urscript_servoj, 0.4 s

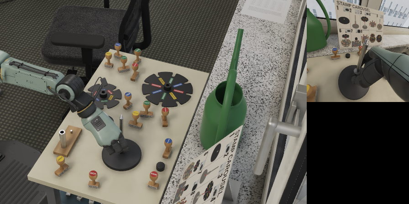R joints -7 -2 92 -9 -48 49, 607 80 795, 21 35 -91, 86 -51 0, 16, tips 19 32 149, 20 81 150, 8 52 89, -13 48 79. Torso joints 724. Camera 1156 -827 2032, -31 64 -70, 88 47 4
servoj([-0.1260, -0.0293, 1.6112, -0.1495, -0.8392, 0.8557])
rq_move(220)
set_thumb([0.019, 0.032, 0.149])
set_index([0.020, 0.081, 0.150])
set_middle([0.008, 0.052, 0.089])
set_ring([-0.013, 0.048, 0.079])
set_torso([0.724])

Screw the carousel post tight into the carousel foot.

servoj([0.0106, 0.0123, 1.5639, 0.2638, -0.8593, 0.2469])
rq_move(221)
set_thumb([0.019, 0.031, 0.149])
set_ring([-0.013, 0.049, 0.079])
